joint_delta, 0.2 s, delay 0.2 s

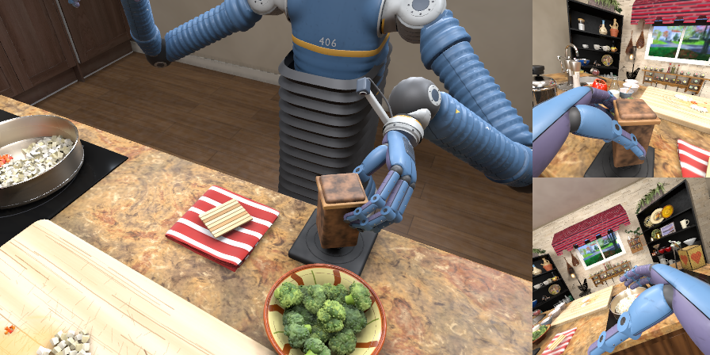R joints 26 57 25 133 -111 61 -96, 582 -400 273, 53 80 -28, 84 -48 24, 116, tips 15 -27 139, 23 111 142, 6 111 142, -11 111 137. L joints 54 47 -26 118 24 -72 96, 828 306 104, 66 -48 -58, -70 -68 -23, 65, tips 15 2 144, 23 -79 142, 6 -79 142, -10 -79 137. Torso joints 240. Camera 1269 417 553, -65 -37 -66, -48 88 -2

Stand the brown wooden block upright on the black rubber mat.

L483501504499497517501485t501475503i499517497m500507498r500506499
